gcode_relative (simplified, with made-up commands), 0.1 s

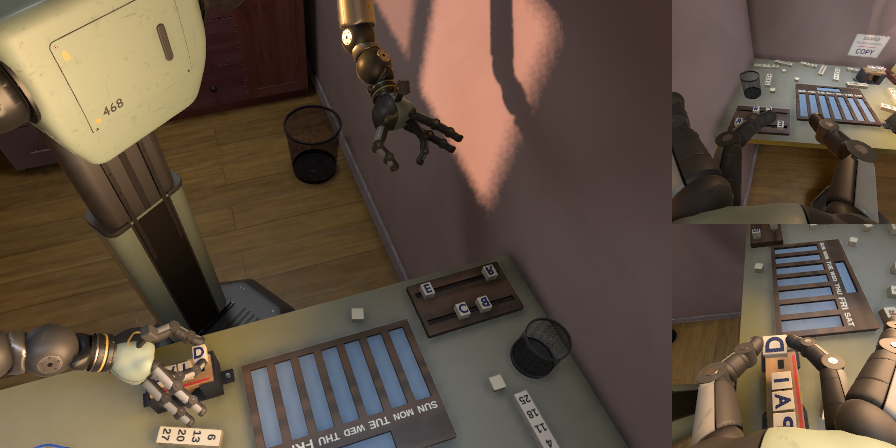R 351 -202 151, 51 61 -61, 78 -62 2, 24, tips 0 -33 145, 23 103 128, 0 9 147, -23 103 128. L 451 334 281, 78 -54 -31, -57 -82 -1, 38, tips 0 39 145, 23 -103 128, 0 -17 147, -23 -103 128. Base. Camera 743 -308 974, -36 48 -80, 80 60 0

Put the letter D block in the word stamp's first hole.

T1 G91 G1 X-4.8 Y-5.0 Z-2.9 A0.0 B0.0 C0.0 S9.1
T2 G91 G1 X0.0 Y0.0 Z0.0 A0.0 B0.0 C0.0 S38.1
